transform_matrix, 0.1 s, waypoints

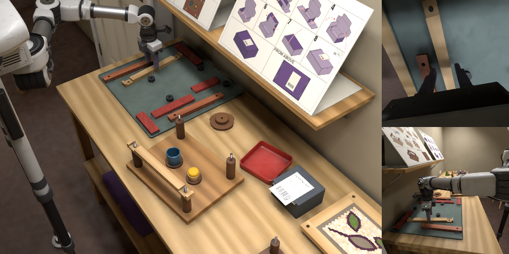R 735 145 849, 1 1 -100, 11 -99 -1, 44. Base. Camera 49 -1279 2018, 37 61 -70, 83 -55 -4
matrix: 0.994 0.108 0.006 0.735 0.108 -0.994 0.006 0.145 0.007 -0.006 -1.000 0.849; gripper: 0.044
base: 0.000 0.000 0.000

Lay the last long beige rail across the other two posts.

matrix: 0.994 0.108 0.007 0.735 0.108 -0.994 0.007 0.145 0.008 -0.006 -1.000 0.839
base: -0.001 0.000 0.000
